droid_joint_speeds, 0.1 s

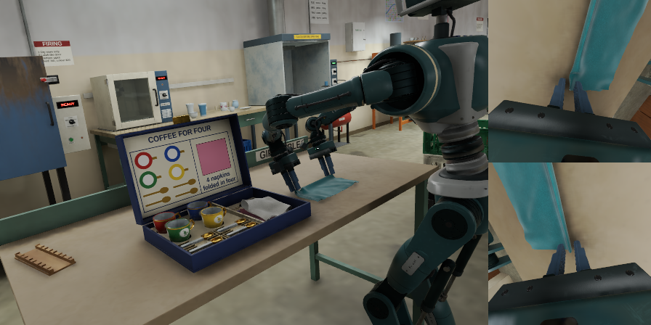R joints 83 9 -114 61 -63 77 -45, 455 -42 26, -39 6 -92, 92 2 -39, 18. L joints 78 31 -105 72 -75 82 -49, 453 182 25, -39 -8 -92, -92 -3 39, 18. Torso joints 419. Base. Camera -374 1139 449, 73 -64 -24, -67 -73 -10

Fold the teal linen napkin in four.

[0.06, 0.02, -0.01, 0.05, -0.12, -0.13, 0.04, 0.83, 0.06, 0.01, 0.01, 0.04, -0.12, -0.11, 0.05, 0.84, 0.000, 0.000, 0.000, 0.00]
